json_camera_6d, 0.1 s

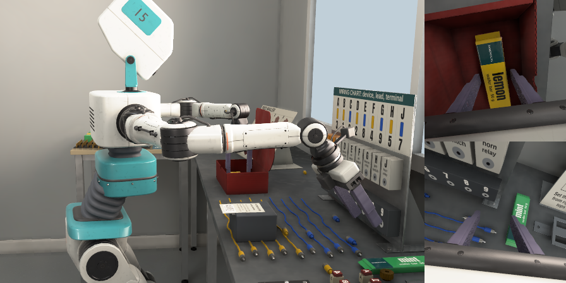R 373 182 1023, 57 78 25, 28 10 -96, 69. L 104 138 1654, -1 99 17, -99 2 -14, 69. Base. Camera 444, 1 -99 -16
{"right": {"position": [0.373, 0.182, 1.023], "rotation": [0.775, -0.613, 0.156, 0.275, 0.104, -0.956], "gripper": 0.069}, "left": {"position": [0.104, 0.138, 1.654], "rotation": [0.146, 0.166, -0.975, -0.989, 0.018, -0.145], "gripper": 0.069}, "base": [0.000, 0.000, 0.000]}

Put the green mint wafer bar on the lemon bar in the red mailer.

{"right": {"position": [0.402, 0.192, 0.970], "rotation": [0.775, -0.631, 0.039, 0.163, 0.140, -0.977], "gripper": 0.069}, "left": {"position": [0.104, 0.138, 1.654], "rotation": [0.146, 0.167, -0.975, -0.989, 0.017, -0.145], "gripper": 0.069}, "base": [0.000, 0.000, 0.000]}
